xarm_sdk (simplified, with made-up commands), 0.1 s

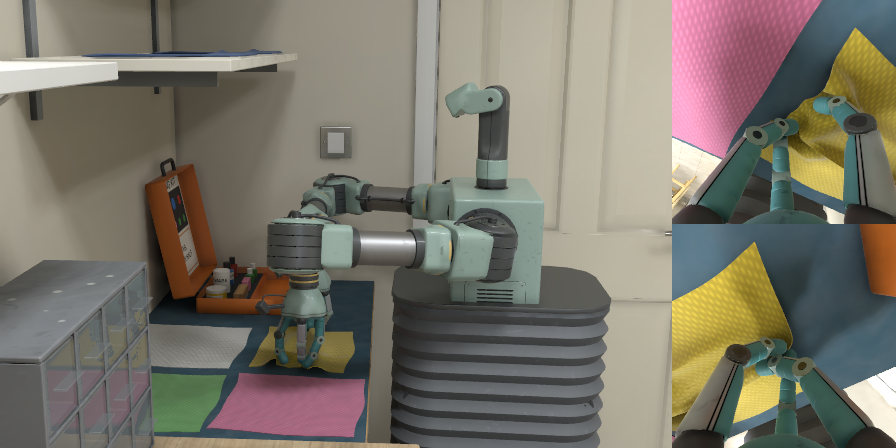R 406 -87 16, 0 -11 -99, -84 -55 6, 12, tips 0 -5 143, -23 -14 127, -3 9 141. L 391 136 20, -1 10 -99, 89 -44 -5, 25, tips 0 46 149, -6 7 142, 0 -6 148. Base. Camera 154 1720 643, 11 -97 -21, -99 -11 0
right.set_servo_cartesian([406.0, -87.2, 15.8, 176.8, -5.1, -56.5])
right.set_gripper_position(69)
right.move_thumb(0.0, -5.3, 143.4)
right.move_index(-22.9, -13.7, 127.2)
right.move_middle(-3.4, 8.8, 140.8)
left.set_servo_cartesian([390.6, 136.5, 20.0, -177.0, -5.2, 63.3])
left.set_gripper_position(149)
left.move_thumb(0.0, 46.2, 148.9)
left.move_index(-6.2, 7.4, 141.9)
left.move_middle(-0.4, -5.6, 148.0)
base.move(0.0, 0.0, 0.0)

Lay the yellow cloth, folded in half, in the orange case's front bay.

right.set_servo_cartesian([407.8, -87.4, 13.8, 176.7, -5.0, -56.4])
right.set_gripper_position(111)
right.move_thumb(0.0, 11.2, 132.9)
right.move_index(-22.9, -13.7, 128.2)
right.move_middle(13.4, -7.7, 127.1)
left.set_servo_cartesian([394.8, 135.7, 13.7, -176.8, -5.2, 63.3])
left.set_gripper_position(204)
left.move_thumb(0.0, 73.3, 146.8)
left.move_index(-0.3, 0.3, 146.8)
left.move_middle(-0.3, 0.2, 146.7)
